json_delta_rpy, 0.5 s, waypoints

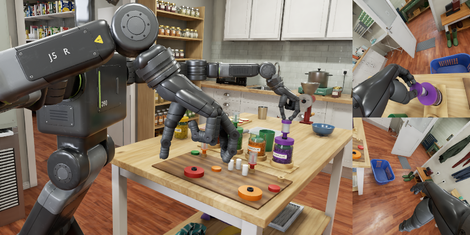R 416 -364 316, 0 0 -100, 97 26 0, 91, tips 15 -6 124, 24 100 125, 6 100 125, -10 41 66, -21 39 60. L 668 470 230, -1 0 -100, -99 -12 1, 13, tips 15 -33 125, 24 -61 125, 6 -61 125, -10 -40 66, -21 -39 60. Base. Camera 497 -830 480, -24 95 -21, 97 25 3

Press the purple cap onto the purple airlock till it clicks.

{"right": {"position": {"x": -0.9, "y": -0.8, "z": 0.1}, "grip": 0.95, "thumb": {"thumb_x": 0.0, "thumb_y": -0.3, "thumb_z": 0.2}, "index": {"index_x": -0.1, "index_y": 0.0, "index_z": 0.0}, "middle": {"middle_x": 0.5, "middle_y": 0.5, "middle_z": 0.0}, "ring": {"ring_x": 0.0, "ring_y": 0.0, "ring_z": -0.3}, "little": {"little_x": 0.2, "little_y": 0.0, "little_z": 0.2}}, "left": {"position": {"x": -1.3, "y": -0.4, "z": -12.5}, "grip": 0.14, "thumb": {"thumb_x": -0.1, "thumb_y": -0.6, "thumb_z": 0.0}, "index": {"index_x": 0.1, "index_y": 0.4, "index_z": 0.1}, "middle": {"middle_x": 0.9, "middle_y": 0.1, "middle_z": -0.2}, "ring": {"ring_x": 0.0, "ring_y": 0.0, "ring_z": 0.2}, "little": {"little_x": 0.6, "little_y": -0.1, "little_z": 0.0}}, "base": {"forward": 0.0, "left": -0.1, "turn_left": 0.0}}
